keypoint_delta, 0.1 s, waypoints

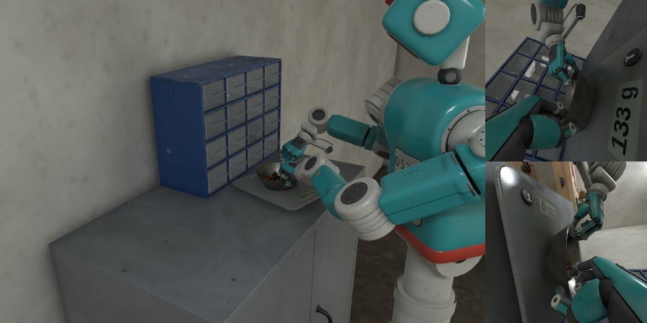R 112 449 1036, -44 90 6, -48 -18 -86, 0, tips 12 25 71, 13 34 73, 4 30 41, -6 28 37, -14 27 33. L 101 445 935, -37 85 37, 21 46 -86, 0, tips 10 -28 82, 16 -36 83, 5 -37 84, -6 -27 38, -14 -27 34. Camera 489, -1 38 93, 100 2 0

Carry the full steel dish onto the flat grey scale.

R498501501501500499501500499t500497500i499503500m500500500r500499501l500499501 L499499499501503496500499504t500502500i499497500m500497500r500501500l501501500
